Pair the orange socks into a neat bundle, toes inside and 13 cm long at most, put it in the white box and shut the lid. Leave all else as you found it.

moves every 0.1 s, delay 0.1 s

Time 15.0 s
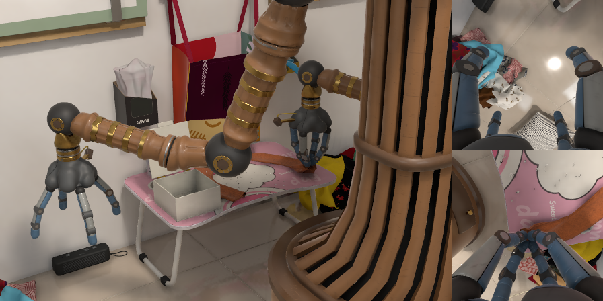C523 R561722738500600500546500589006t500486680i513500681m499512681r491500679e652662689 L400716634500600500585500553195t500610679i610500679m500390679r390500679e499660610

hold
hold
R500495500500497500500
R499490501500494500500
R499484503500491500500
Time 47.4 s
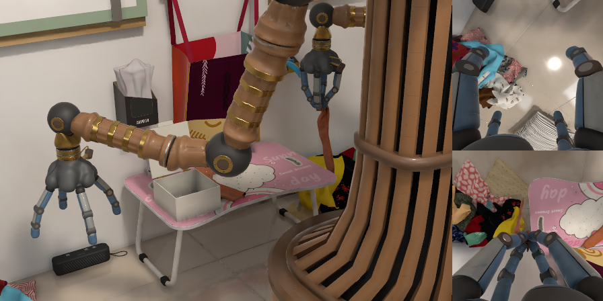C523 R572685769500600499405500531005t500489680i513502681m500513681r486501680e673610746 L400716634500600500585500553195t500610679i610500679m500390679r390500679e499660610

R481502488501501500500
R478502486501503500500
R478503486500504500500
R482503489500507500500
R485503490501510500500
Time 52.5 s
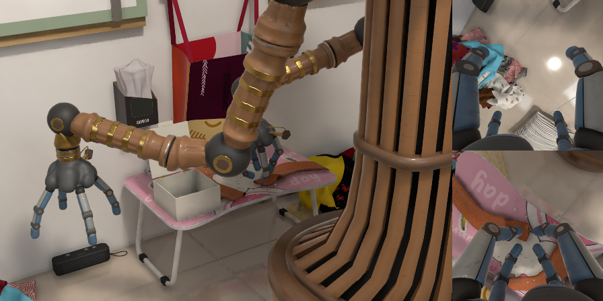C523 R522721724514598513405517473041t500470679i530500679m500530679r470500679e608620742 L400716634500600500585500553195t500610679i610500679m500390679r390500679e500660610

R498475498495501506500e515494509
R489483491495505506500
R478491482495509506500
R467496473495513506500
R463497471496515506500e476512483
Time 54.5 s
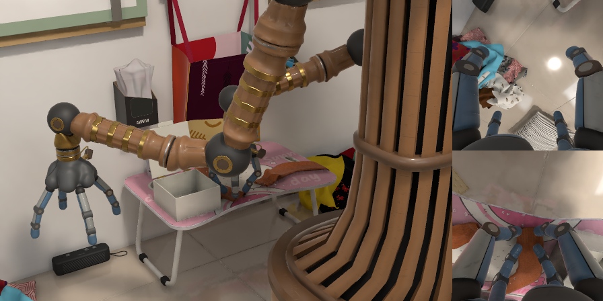C523 R502733708501600500400501498042t500469679i531500679m500531679r469500679e599630730 L400716634500600500585500553195t500610679i610500679m500390679r390500679e500660610

hold
hold
R501500500t500503500i497500500m500497500r503500500
Rt500505500i495500500m500495500r505500500
Rt500505500i495500500m500495500r506500500
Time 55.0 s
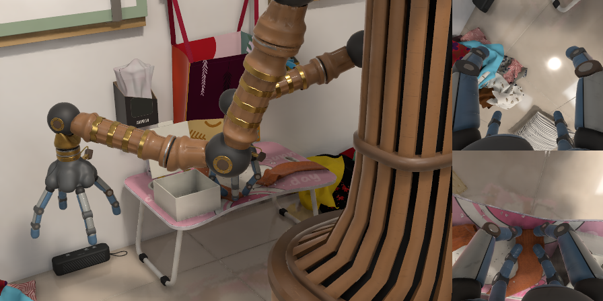C523 R502733708500600500400500498037t500472679i528500679m500529679r471500679e599630729 L400716634500600500585500553195t500610679i610500679m500390679r390500679e500660610

R500499500t500505500i495500500m500495500r506500500
Rt500505500i495500500m500495500r506500500
Rt500505500i495500500m500495500r506500500
Rt500505500i495500500m500494500r506500500
Rt500505500i495500500m500494500r506500500
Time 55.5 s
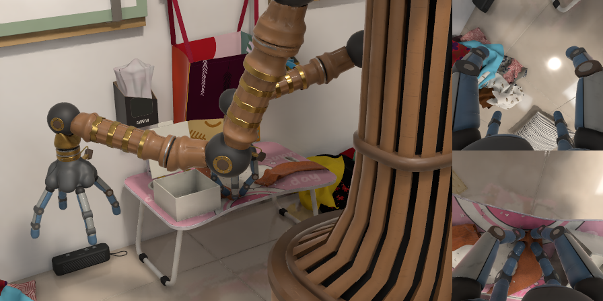C523 R502733708500600500400500498023t500479679i522500679m500522679r479500679e599630729 L399716634500600500585500553195t500610679i610500679m500390679r390500679e500660610

Rt500505500i495500500m500494500r506500500
Rt500506500i495500500m500494500r507500500
Rt500506500i494500500m500494499r507500499
Rt500506500i494500500m500493499r507500499
Rt500507499i494500499m500493499
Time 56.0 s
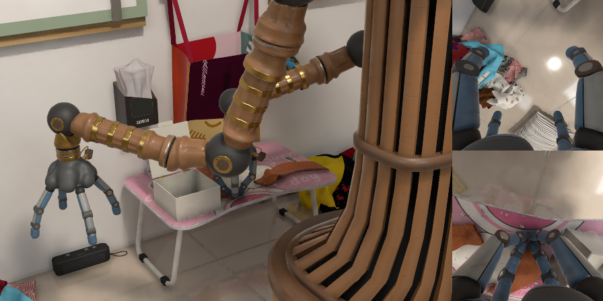C523 R502733708500600500400500498009t500487681i515500680m500515680r486500681e599630729 L399716634500600500585500553195t500610679i610500679m500390679r390500679e500660610

Rt500503498i493500499m500492499r503500498
Ri492499499m499496498
Rt500506497i495499497m499493496r507499496
Rt500510496i491500494m500489494r513500494
Rt500513494i487500491m500485491r517500491
Rt500513493i485499491m499483490r518500490
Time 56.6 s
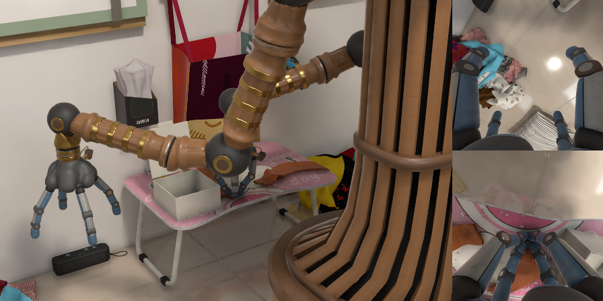C523 R502733708500600500400500498006t500488681i513501680m501514681r486501681e599630730 L400716634500600500585500553195t500610679i610500679m500390679r390500679e500660610

hold
hold
hold
hold
R501500500
hold
hold
R501499499
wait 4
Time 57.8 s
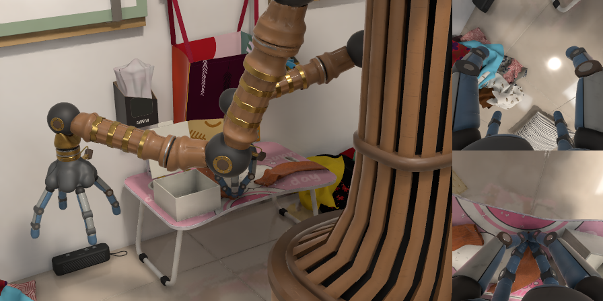C523 R502733708500600500400500498004t500489680i512501679m502512680r486501681e599630730 L399716634500600500585500553195t500610679i610500679m500390679r390500679e500660610

R500499500
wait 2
R500497500
R500491502
R499483503
R497475503
R496472503e497489509
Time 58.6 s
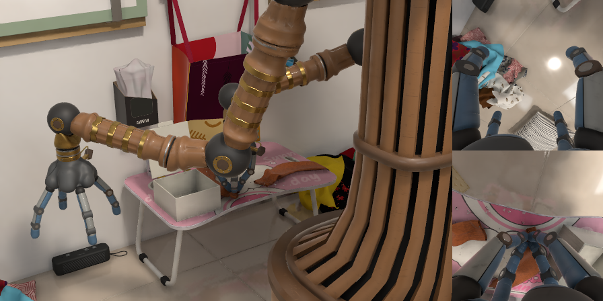C523 R501726709500600500400500498004t500489680i512501679m502512680r486501681e600628732 L400716634500600500585500553195t500610679i610500679m500390679r390500679e500660610

R498482502
R500494501
hold
hold
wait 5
R499491501500501500500
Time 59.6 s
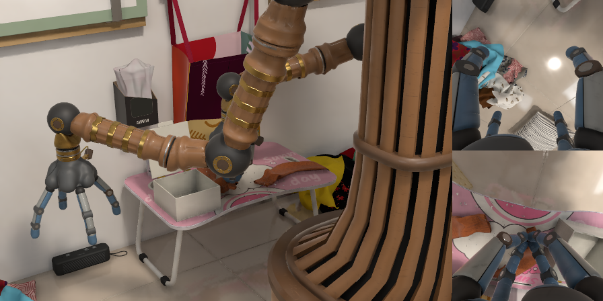C523 R501721710500600500400500498004t500489680i512501679m501512680r486501681e599626733 L399716634500600500585500553195t500610679i610500679m500390679r390500679e500660610

R497482502500502500500
R495472504500503500500
R494465505500504500500e496487509
R493457506500506500500e495483511
R493450508500508500500e494482511
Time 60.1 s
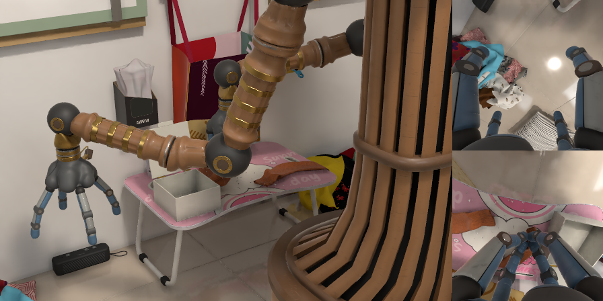C523 R499710711500600500400500503004t500489680i512501679m501512680r486501681e598623736 L399716634500600500585500553195t500610679i610500679m500390679r390500679e500660610

R493447507500510500500e493482510
R494446507500512500500e492482509
R495448506500513499500e492483508
R497451505499514499500e492485507
R499460503500513500500e495488505
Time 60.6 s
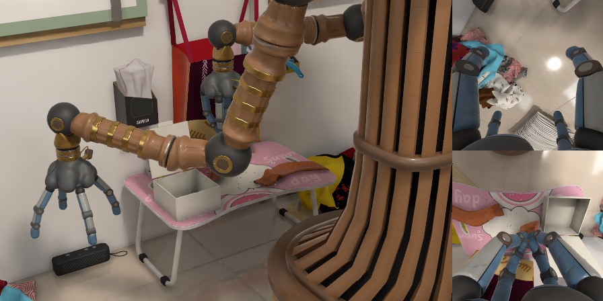C523 R494679715500600500403500525004t500489680i511501679m501512680r486501681e595611743 L400716634500600500585500553195t500610679i610500679m500390679r390500679e500660610

R502469503500512500500
R508475505500512499500
R516477509500512499500e511495508
R526477514500514500500e522485518
R535477519500516500500e532476525
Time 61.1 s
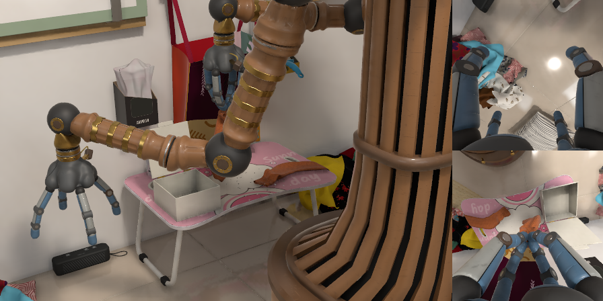C523 R499664719500600500412500547004t500489680i511501679m501512680r486501681e600606748 L399716634500600500585500553195t500610679i610500679m500390679r390500679e500660610

R541480523499516500500e539477523
R544484524499515499500e543479520
R547490525499514499500e546481517
R548494526499513499500e549489512
R549495527499512499500
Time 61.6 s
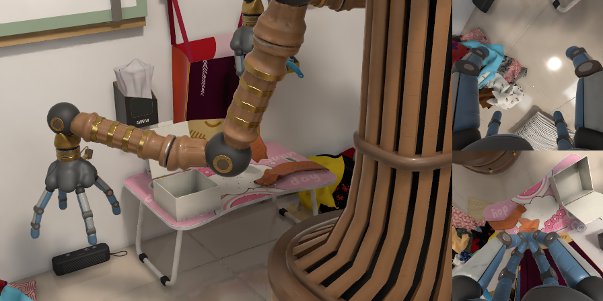C523 R522655732499600500429499570004t500489680i511501679m501512680r486501681e625596759 L400716634500600500585500553195t500610679i610500679m500390679r390500679e500660610

R548496526500511499500
R548497526500510499500e549503498
R548498526500509499500e550489501
R548498527500508499500e549478502
R546498525499506499500e546483498
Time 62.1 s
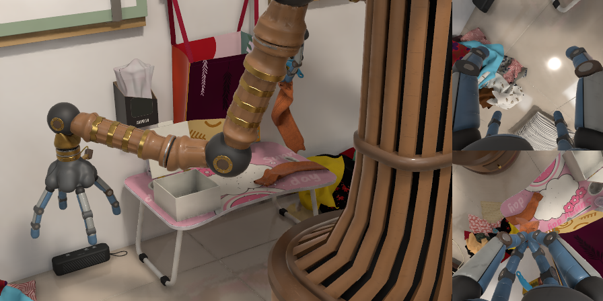C523 R547654748499600500444499583004t500489680i511501679m501512680r486501681e653593760 L400716634500600500585500553195t500610679i610500679m500390679r390500679e499660610

R540498522499504500500e540494493
R533499518500503500500e532498492
R525499513
R517499509
R508500504
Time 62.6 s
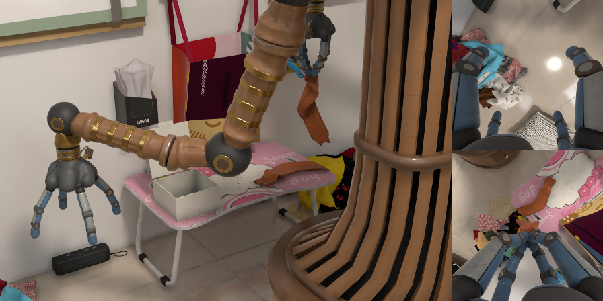C523 R565653758499600500449500586004t500489680i511501679m501512680r486501681e670591756 L400716634500600500585500553195t500610679i610500679m500390679r390500679e499660610

R503500501
hold
hold
hold
hold
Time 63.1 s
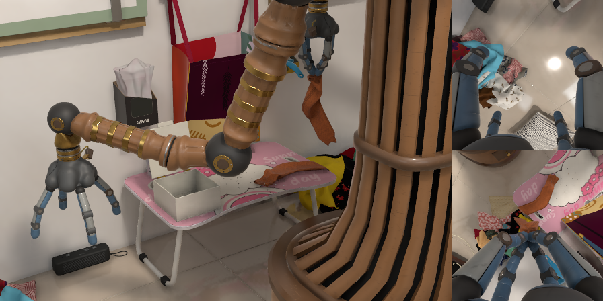C523 R567653759500600500449500586004t500489680i511501679m501512680r486501681e671591756 L400716634500600500585500553195t500610679i610500679m500390679r390500679e500660610

hold
hold
hold
hold
hold
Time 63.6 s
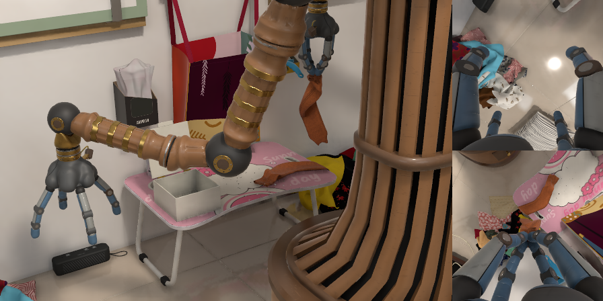C523 R567653759500600500449500586004t500489680i511501679m501512680r486501681e671591756 L400716634500600500585500553195t500610679i610500679m500390679r390500679e500660610

hold
hold
hold
hold
hold
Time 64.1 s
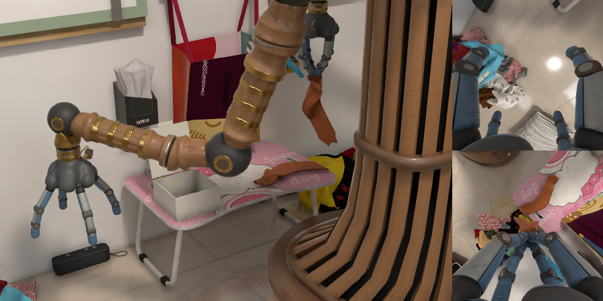C523 R567653759500600500449500586004t500489680i511501679m501512680r486501681e671591756 L400716634500600500585500553195t500610679i610500679m500390679r390500679e500660610

hold
hold
hold
hold
hold
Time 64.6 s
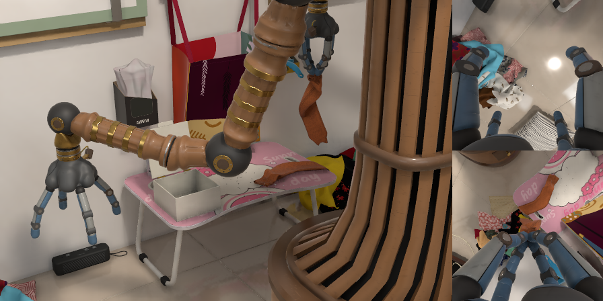C523 R567653759500600500449500586004t500489680i511501679m501512680r486501681e671591756 L400716634500600500585500553195t500610679i610500679m500390679r390500679e500660610

hold
hold
hold
hold
hold
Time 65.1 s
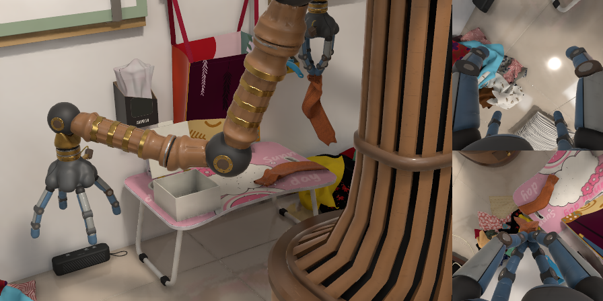C523 R567653759500600500449500586004t500489680i511501679m501512680r486501681e671591756 L400716634500600500585500553195t500610679i610500679m500390679r390500679e500660610

hold
hold
hold
hold
hold
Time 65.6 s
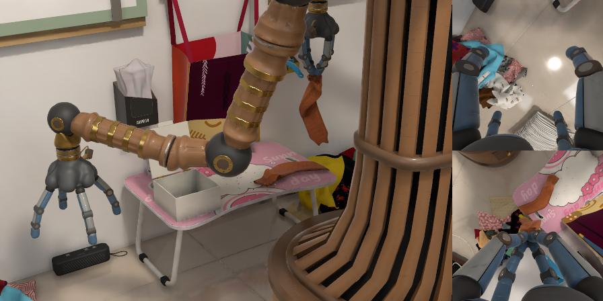C523 R567653759500600500449500586004t500489680i511501679m501512680r486501681e671591756 L400716634500600500585500553195t500610679i610500679m500390679r390500679e500660610

hold
hold
hold
hold
hold
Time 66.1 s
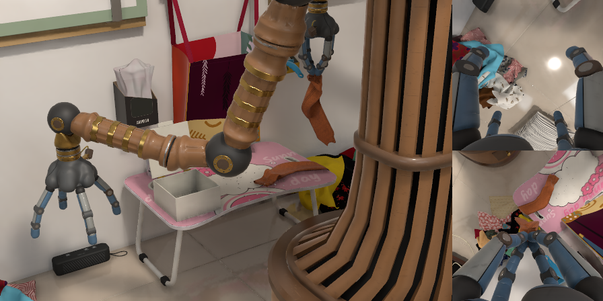C523 R567653759500600500449500586004t500489680i511501679m501512680r486501681e671591756 L400716634500600500585500553195t500610679i610500679m500390679r390500679e500660610

hold
hold
hold
hold
hold
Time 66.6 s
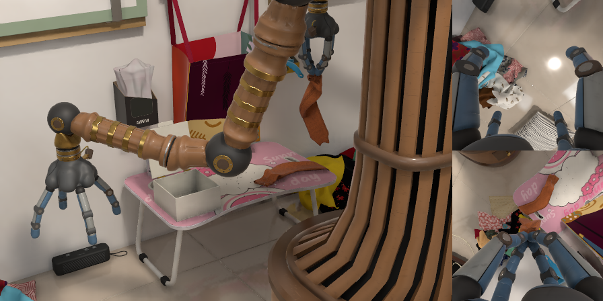C523 R567653759500600500449500586004t500489680i511501679m501512680r486501681e671591756 L400716634500600500585500553195t500610679i610500679m500390679r390500679e500660610

hold
hold
hold
hold
hold
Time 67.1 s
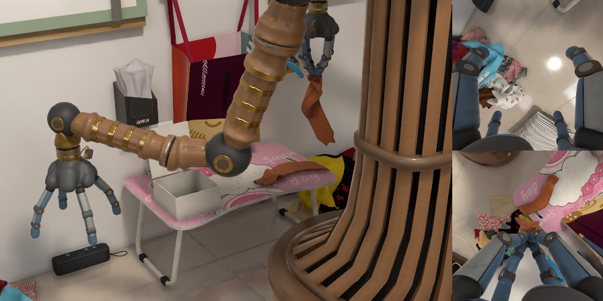C523 R567653759500600500449500586004t500489680i511501679m501512680r486501681e671591756 L400716634500600500585500553195t500610679i610500679m500390679r390500679e500660610

hold
hold
hold
hold
hold
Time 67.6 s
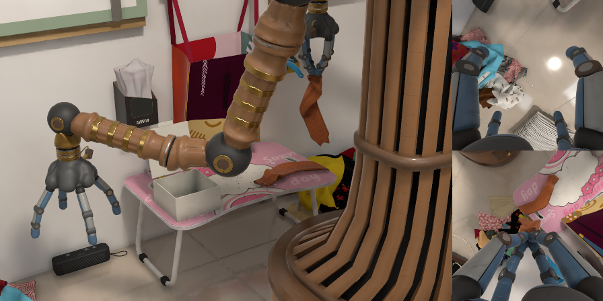C523 R567653759500600500449500586004t500489680i511501679m501512680r486501681e671591756 L400716634500600500585500553195t500610679i610500679m500390679r390500679e500660610

hold
hold
hold
hold
hold
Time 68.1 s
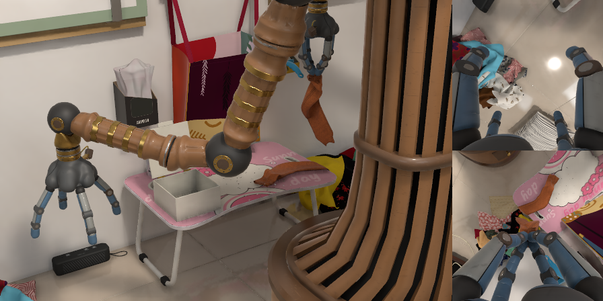C523 R567653759500600500449500586004t500489680i511501679m501512680r486501681e671591756 L400716634500600500585500553195t500610679i610500679m500390679r390500679e500660610

hold
hold
hold
hold
hold
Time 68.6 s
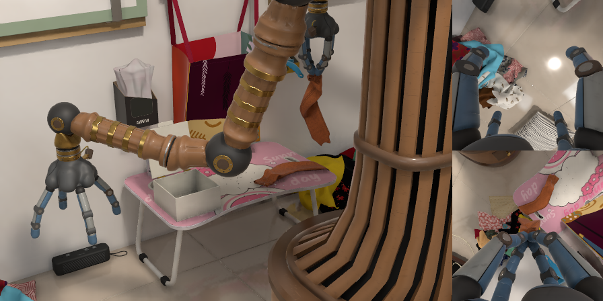C523 R567653759500600500449500586004t500489680i511501679m501512680r486501681e671591756 L400716634500600500585500553195t500610679i610500679m500390679r390500679e500660610

hold
hold
hold
hold
hold
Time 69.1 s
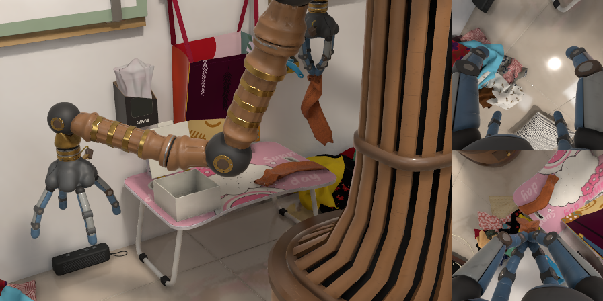C523 R567653759500600500449500586004t500489680i511501679m501512680r486501681e671591756 L400716634500600500585500553195t500610679i610500679m500390679r390500679e500660610

hold
hold
hold
hold
hold
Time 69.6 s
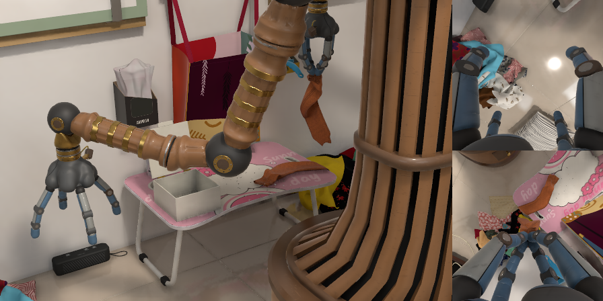C523 R567653759500600500449500586004t500489680i511501679m501512680r486501681e671591756 L400716634500600500585500553195t500610679i610500679m500390679r390500679e500660610

R500499500500501500500
R501499500500503500500
R502499501500506500500
R503500502500509500500
R504500502500511500500
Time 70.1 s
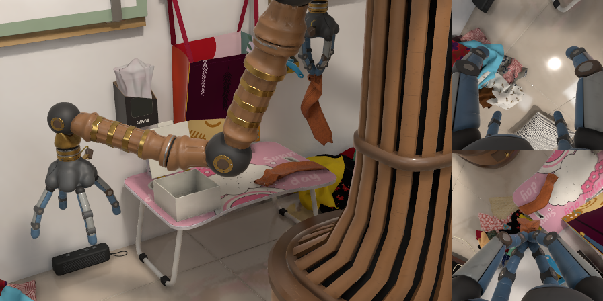C523 R567653760500600500455500589004t500489680i511501679m501512680r486501681e671592756 L400716634500600500585500553195t500610679i610500679m500390679r390500679e500660610

R505500503500514500500
R505501503500517500500
R506502504500518500500e503505497
R506503504501518500500
R506504504501518500500
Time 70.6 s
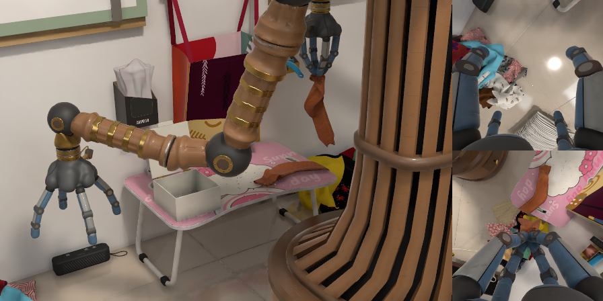C523 R569654761500600499480501598004t500489680i511501679m501512680r486501681e673595754 L400716634500600500585500553195t500610679i610500679m500390679r390500679e500660610

R506506504500518500500
R506508504500518500500
R505510504500517500500
R505511503501515500500e502509495
R504513502501513500500e502508495
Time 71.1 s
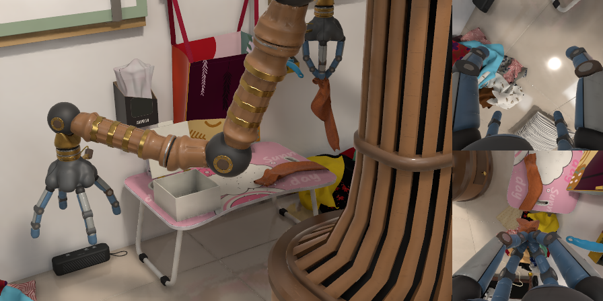C523 R573659764500600500517501599003t500489680i511501679m501512680r486501681e676601750 L400716634500600500585500553195t500610679i610500679m500390679r390500679e499660610

R503518502500510500500e501511494
R503524501500507500500e500513493
R502531500e499515492
R501536499e499516491
R500535499e499516491
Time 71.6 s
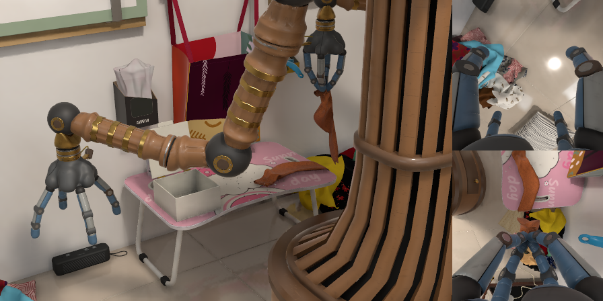C523 R574670765500600500530500595003t500489680i511501679m501512680r486501681e676607747 L400716634500600500585500553195t500610679i610500679m500390679r390500679e499660610

R500529499e498513493
R499521499e497509496
R496513497
R490506493
R484502490
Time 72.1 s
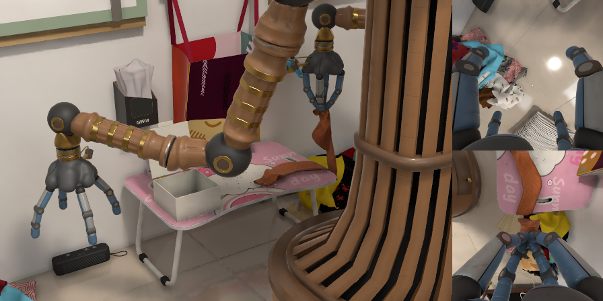C523 R573685764500600500530500595003t500489680i511501679m501512680r486501681e674614744 L400716634500600500585500553195t500610679i610500679m500390679r390500679e499660610

R479502487500501500500
R476503486500503500500e478506504
R480503489501505500500
R485502493501508500500
R487503495501512500500
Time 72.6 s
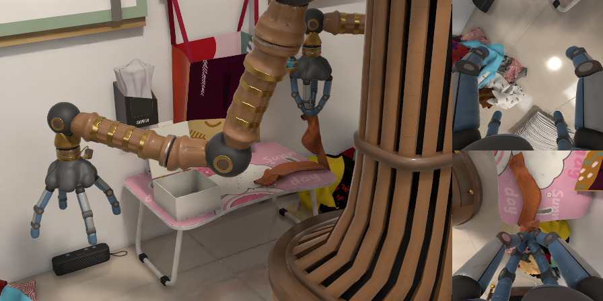C523 R562687758500600500536499593003t500489680i511501679m501512680r486501681e664617745 L400716634500600500585500553195t500610679i610500679m500390679r390500679e499660610

R487504496501514500500
R485506495502514499500
R482508494502515499500e477509499
R477513494502516499500e472510499
R474518495503516498500
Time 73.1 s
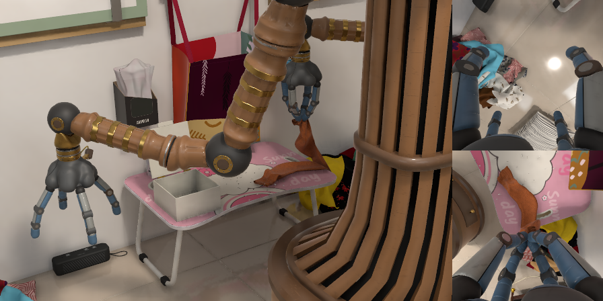C523 R553691756502600502560497580003t500489680i511501679m501512680r486501681e653623743 L400716634500600500585500553195t500610679i610500679m500390679r390500679e500660610

R472522494504516497500
R472524493505514498500
R474525491505509498500e466509495
R476524489504503497500e468505496
R482520489503497497500e473502498
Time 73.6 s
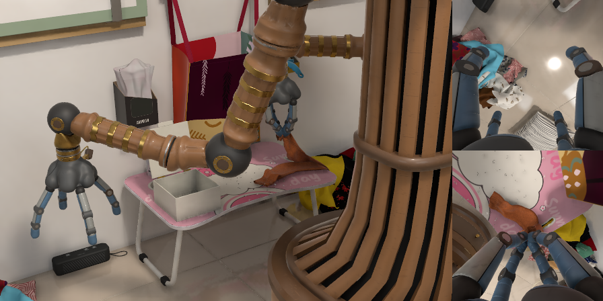C523 R538704752509599507576488563003t500489680i511501679m501512680r486501681e634629740 L400716634500600500585500553195t500610679i610500679m500390679r390500679e500660610

R487515490502492498500e481499499
R490512491501488498500e484497501
R491512490500485497500
R492512490499483497500
R493511491499482497500
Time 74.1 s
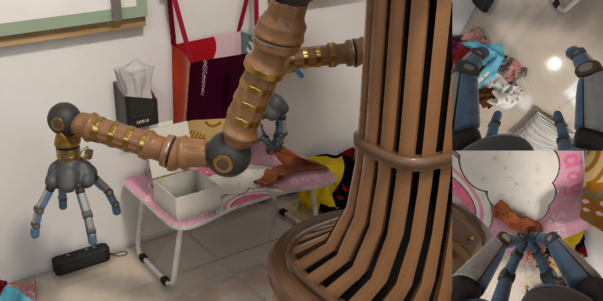C523 R532713746514598512561482577003t500489680i511501679m501512680r486501681e624628740 L400716634500600500585500553195t500610679i610500679m500390679r390500679e500660610

R494510491499482497500
R495511491499482497500e486494503
R496511491498482496500e486493503
R496511491498482496500e486495501
R497511490498482496500e487497500
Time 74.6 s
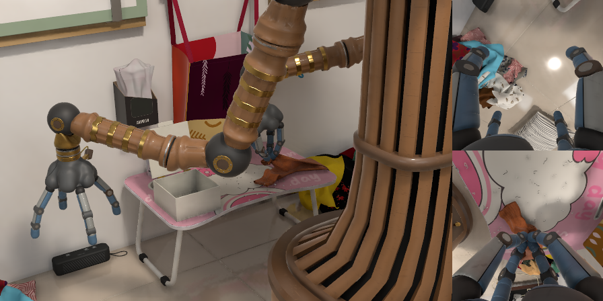C523 R529718742516598514533481592003t500489680i511501679m501512680r486501681e618625741 L400716634500600500585500553195t500610679i610500679m500390679r390500679e500660610

R497510490498482497500e488497500
R498510491497482497500e489496500
R500509491497482496500e489496500
R501508491497483496500e491497500
R501507492497484497500e492498500
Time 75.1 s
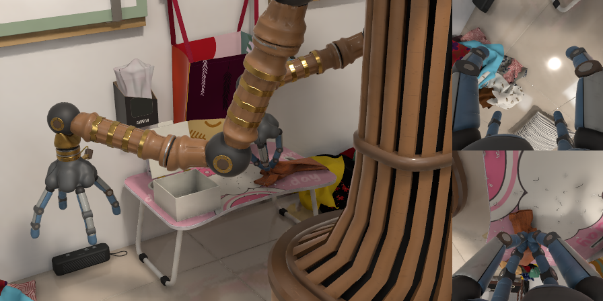C523 R528725736519597516495484599003t500489680i511501679m501512680r487501681e611623741 L399716634500600500585500553195t500610679i610500679m500390679r390500679e500660610

R501506493498486498500e494498500
R502504495498489498500
R502502496498492498500
R502501497498494499500t500511494i487499493m499485492r517499491
R500498497t500504496i495499495m499493495r510499494
